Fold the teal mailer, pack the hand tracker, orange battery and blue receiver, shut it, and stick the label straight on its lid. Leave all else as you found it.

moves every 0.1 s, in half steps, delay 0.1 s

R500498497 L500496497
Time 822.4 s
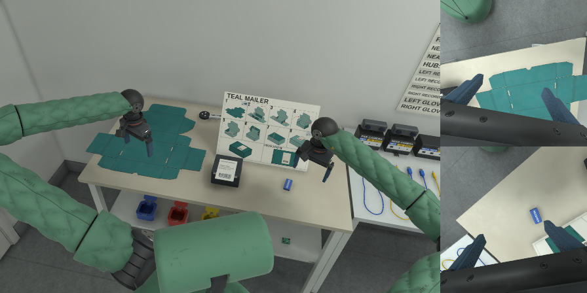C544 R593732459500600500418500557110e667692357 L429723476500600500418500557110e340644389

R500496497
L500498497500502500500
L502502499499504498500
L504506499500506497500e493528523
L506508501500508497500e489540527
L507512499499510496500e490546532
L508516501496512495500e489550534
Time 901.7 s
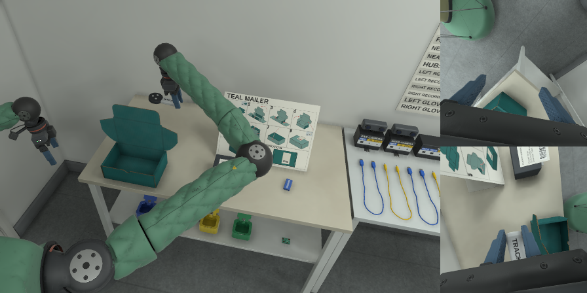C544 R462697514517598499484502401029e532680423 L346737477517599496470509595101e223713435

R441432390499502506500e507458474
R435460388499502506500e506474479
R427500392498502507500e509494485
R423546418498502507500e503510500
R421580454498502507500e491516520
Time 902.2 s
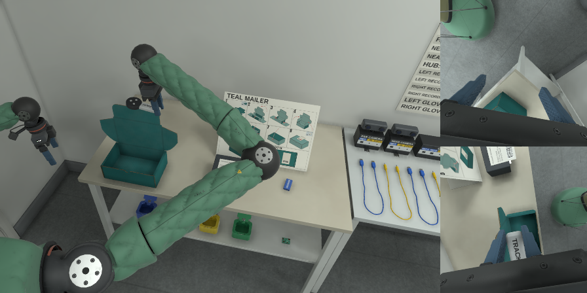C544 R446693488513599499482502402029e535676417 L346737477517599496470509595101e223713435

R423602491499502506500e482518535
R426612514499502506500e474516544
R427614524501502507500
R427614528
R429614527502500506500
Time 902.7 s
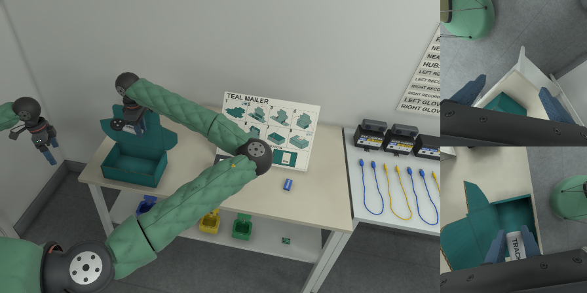C544 R428721491509600498480500402029e530680427 L346737477517599496470509595101e223713435

R431616526502500506500e458526560
R441616522501500502500e457524558
R457610517499502493500e453524559
R474606509496500483500e448522560
R487602503495500475500e446520560
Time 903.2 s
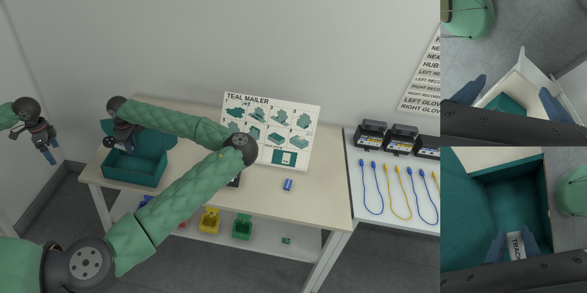C544 R415751496514599497480500402029e520686440 L346737477517599496470509595101e223713435

R494588499495500475500e451522553
R499574498498500481500e457520543
R502564496497500484500
R500550497
R500532497499500493490
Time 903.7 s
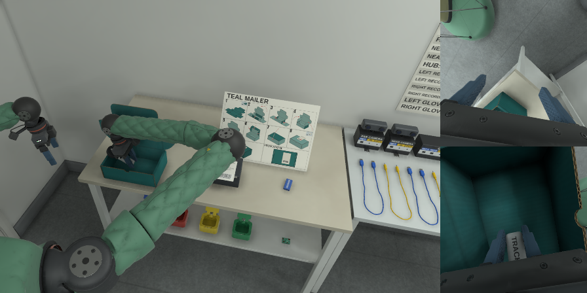C544 R415770496527596494480500402030e512690448 L346737477517599496470509595101e223713435

R499514498499500496490
R497504497500500497490
hold
hold
hold
hold
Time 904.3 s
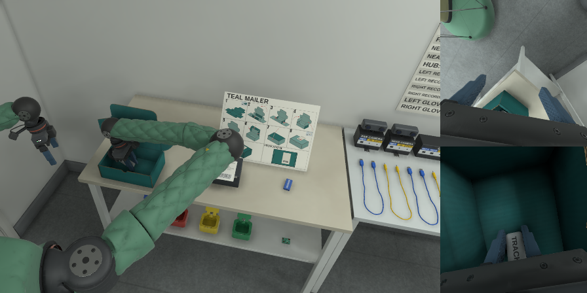C544 R415772497528596495480501402029e512691449 L346737477517599496470509595101e223713435

R499498498499498498509
R500498497
R505498496
R509498495500502500500
R511498494
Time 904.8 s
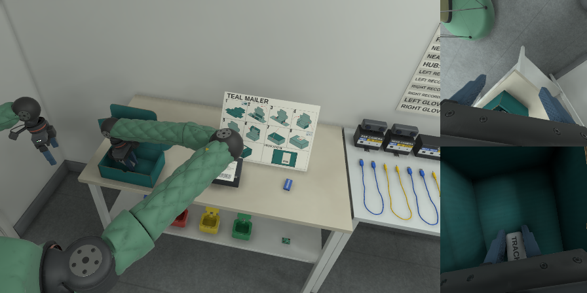C544 R415772496529596494480500402030e512691448 L346737477517598496470509595101e223713435

R511498494500502500500
R511498494
R511498494500502500500
R513498494
R513498494
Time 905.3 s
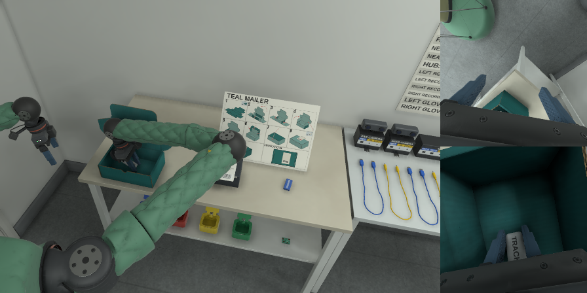C544 R418772495529596494478500402030e514691446 L346737477517599496470509595101e223713435

R515500493
R515500493500502500500
R516500492
R516500492
hold
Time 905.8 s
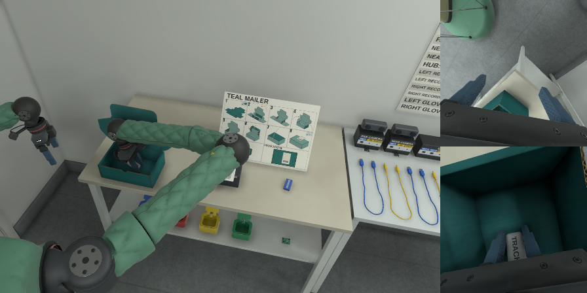C544 R422772494528596494478500403030e518692443 L346737477517599496470509595101e223713435

R506500498
hold
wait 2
R500500497499500493509
R500498497498500488500
R499498498499500486509e469492528
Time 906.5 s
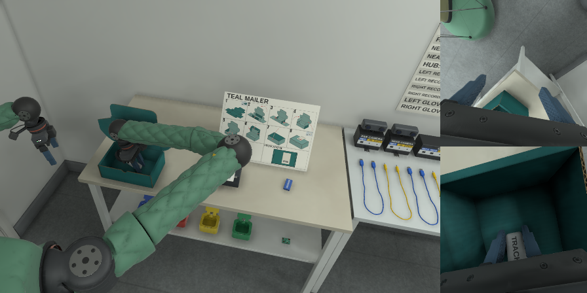C544 R423772494531595493478500403030e516692445 L346737477517599496470509595101e223713435

R499498498497500487500
R499496498496500485500
R499496498497500487500
R499496498498500491500
hold
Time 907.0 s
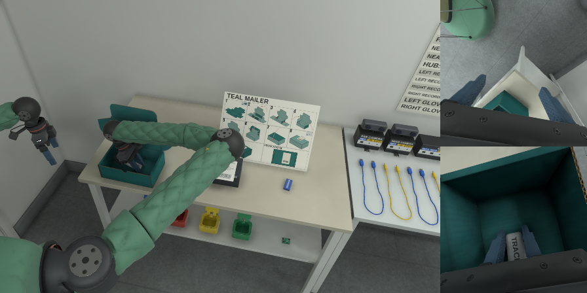C544 R423772494542590490478500403030e511689449 L346737477517599496470509595101e223713435

hold
hold
hold
R499498498
R500500500
hold
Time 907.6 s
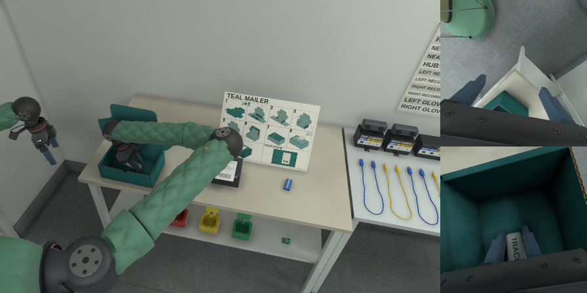C544 R423772494543590490478500403030e511690449 L346737477517599496470509595101e223713435

R499500498
hold
hold
R499498498500500500528
hold
hold
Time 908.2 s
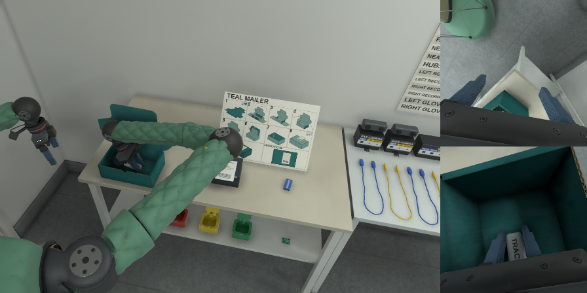C544 R423772494543590490478500403040e511690449 L346737477517599496470509595101e223713435

hold
hold
hold
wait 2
R498472494503500510500
R496422485508500529500e547486454
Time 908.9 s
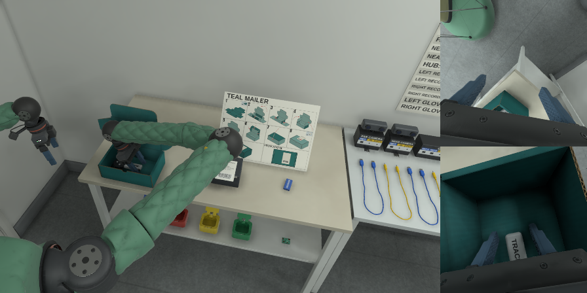C544 R423771494541591491478500403058e512689448 L346737477517598496470509595101e223713435

R493384472513506541500e565480431
R487376462514518543500e564486430
R481398464513540535500e545494448
R479434471511566522500e526498471
R481464477507584512500e507494489
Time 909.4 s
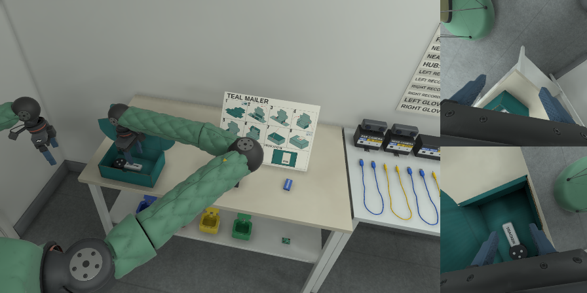C544 R420746487510599497452502412058e527686432 L346736476517599496470509595101e223713435

R484478480508590506500e503494495
R485480479508590506500e503498495
R487480477507588505500e502494496
R487480477507590505500
R486480480507592505500
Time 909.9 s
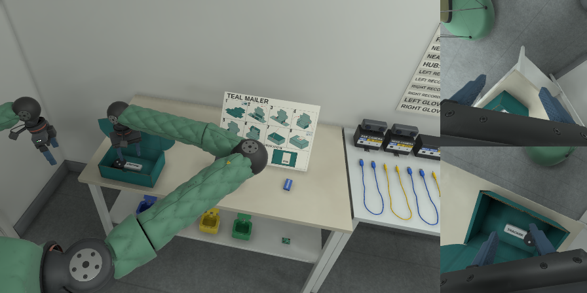C544 R417741482503600499404502473058e529684429 L346737477517599496470509595101e223713435

R489484486505572506500
R494492492503538503500
hold
R497498497
hold
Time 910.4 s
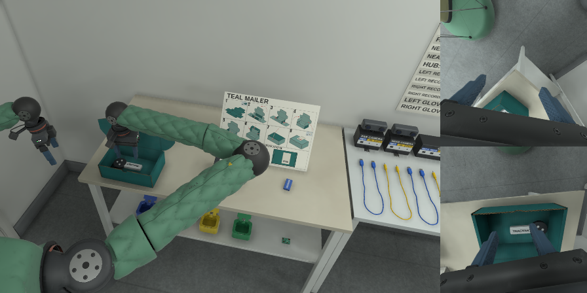C544 R415740480500600500400500506058e530684428 L346737477517599496470509595101e223713435

B500499500
B499496501
B498492502
B497488502
B496484502
B495480503
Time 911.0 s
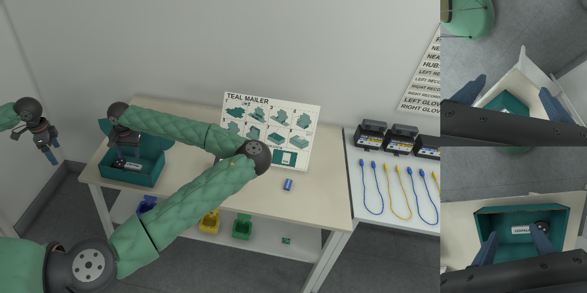C544 R418740480500600500400500505058e534684428 L349737476517598496470509595101e227713434

B494475505
B493471505
B492467506
B492464506
B491460507
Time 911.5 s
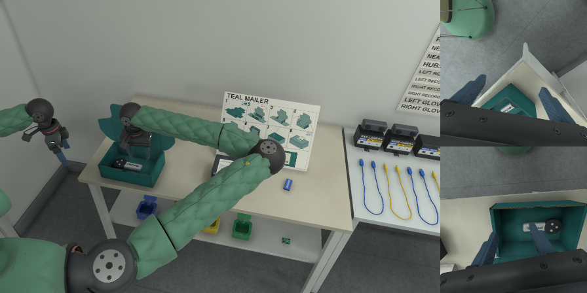C544 R430740480500600500400500503058e548684430 L361737475517599497468509594101e241713430

B490456507
B489453508
B488450509
B488447509
B487445509
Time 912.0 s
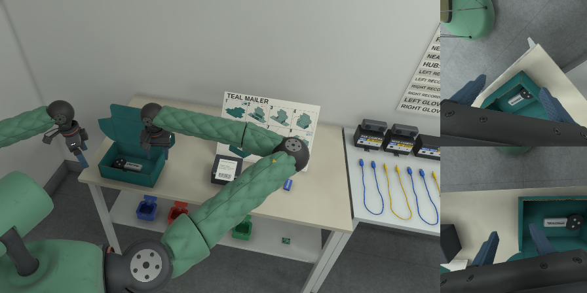C544 R450740481500600500400500500058e570684434 L381737474517599497465509593101e263713425

B487443510
B486439511
B486439510
B485437510
B485436511
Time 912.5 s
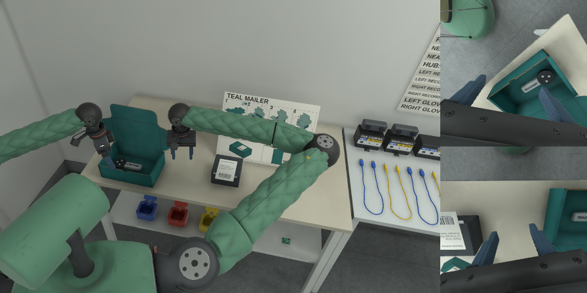C544 R476740482500600500400500497058e597684440 L407737473517599498462509592101e291713420

B485434512
B485433512
B485433511
B484432511
B484433512
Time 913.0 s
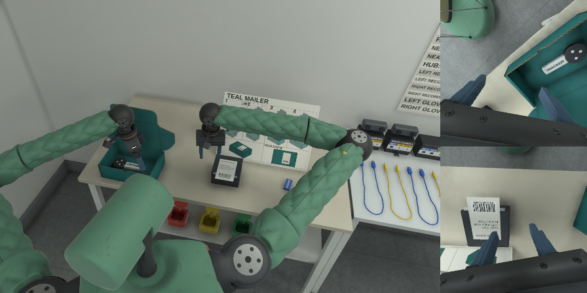C544 R504740485500600500400500493058e627684448 L435737473517598498458509590101e322713415

B485435512
B485433511
B485435511
B485436511
B486438511
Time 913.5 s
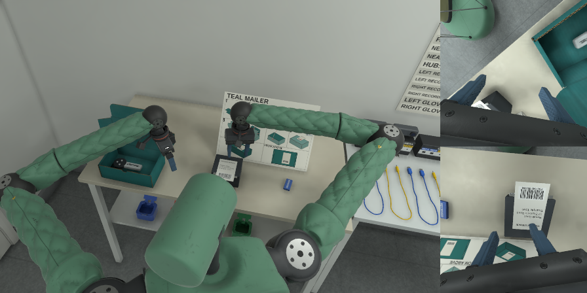C544 R531740489500600500401500488058e656684457 L464737474517599499454509589101e352713411

B486439510
B486440510
B487444510
B488446510
B488449509
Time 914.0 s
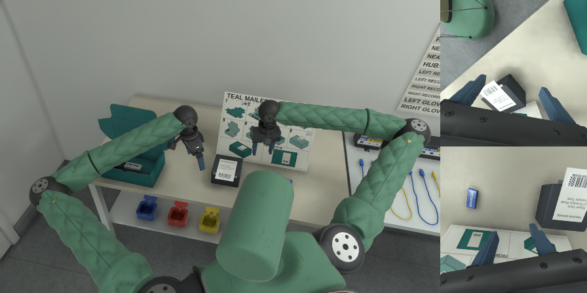C544 R556740493500600500401500485058e681684466 L489737475517599500451509587101e379713409

B489452508
B489455508
B490459507
B491462506
B492466505
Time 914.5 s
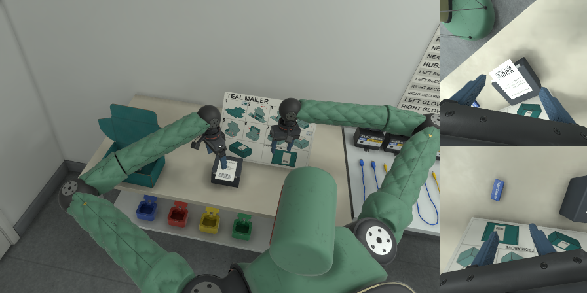C544 R575740497500600500402500482058e700684473 L509737477517599500449509585101e400713408

B493469506
B494474505
B495478504
B496483503
B497486502
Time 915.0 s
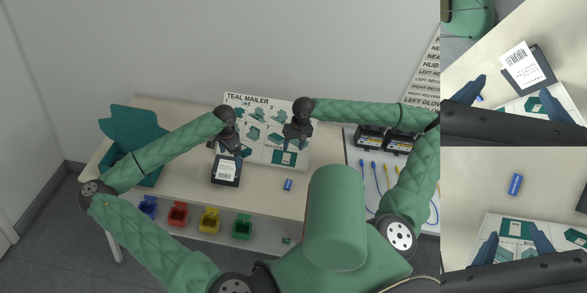C544 R586740500500600500402500481058e711684478 L520737479517599501447509585101e412713408

B498491501
B499495501
hold
hold
hold
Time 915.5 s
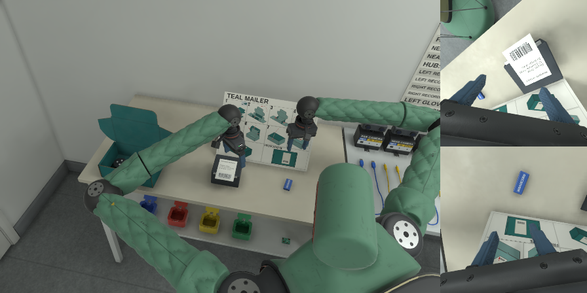C544 R589740500500600500402500480058e713684479 L523737480517599501447509584101e414713408

hold
R501492502500500500538 L500498497500500500484
R508460522
R517426546
R521408558
